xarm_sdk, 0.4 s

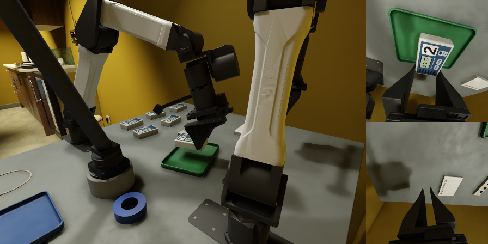R 399 -254 907, 18 8 -98, -30 95 3, 15. L 211 -106 857, 9 -27 -96, 97 25 2, 50. Camera -170 -369 1094, 71 60 -36, 64 -77 -4
right.set_servo_cartesian([398.8, -254.1, 907.3, 178.4, 11.2, -162.7])
right.set_gripper_position(171)
left.set_servo_cartesian([210.9, -106.2, 856.7, 178.7, 16.8, 104.2])
left.set_gripper_position(562)

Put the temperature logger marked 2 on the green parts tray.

right.set_servo_cartesian([398.9, -254.0, 907.3, 178.5, 11.3, -162.8])
left.set_servo_cartesian([211.9, -108.7, 856.3, 178.5, 17.4, 104.4])
left.set_gripper_position(449)
